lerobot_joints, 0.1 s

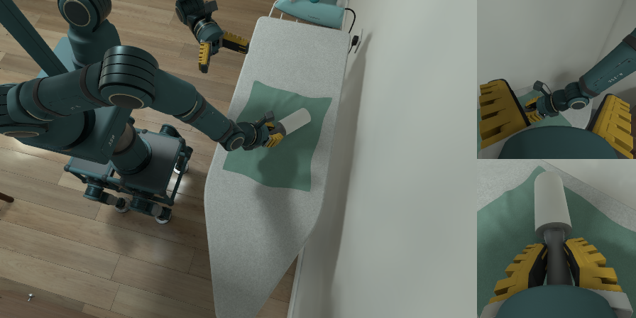R joints -19 62 -14 99 137 27 6, 655 45 935, 57 52 -63, 73 -68 10, 19. L joints 9 20 -1 142 124 62 3, 498 102 1170, 73 -68 -7, -68 -73 4, 87. Torso joints 186. Camera 676 -427 1823, -11 37 -92, 97 26 -1
{"right_j1.pos": -19.4, "right_j2.pos": 62.1, "right_j3.pos": -14.1, "right_j4.pos": 98.5, "right_j5.pos": 137.4, "right_j6.pos": 26.7, "right_j7.pos": 6.5, "right_grip.pos": 22, "left_j1.pos": 8.8, "left_j2.pos": 20.3, "left_j3.pos": -1.2, "left_j4.pos": 141.9, "left_j5.pos": 123.7, "left_j6.pos": 62.1, "left_j7.pos": 2.6, "left_grip.pos": 100, "t1.pos": 186.4}

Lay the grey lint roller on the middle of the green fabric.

{"right_j1.pos": -20.9, "right_j2.pos": 65.6, "right_j3.pos": -15.1, "right_j4.pos": 96.9, "right_j5.pos": 140.8, "right_j6.pos": 28.3, "right_j7.pos": 5.2, "right_grip.pos": 2, "left_j1.pos": 8.7, "left_j2.pos": 20.2, "left_j3.pos": -1.1, "left_j4.pos": 141.9, "left_j5.pos": 123.7, "left_j6.pos": 62.1, "left_j7.pos": 2.6, "left_grip.pos": 100, "t1.pos": 186.4}
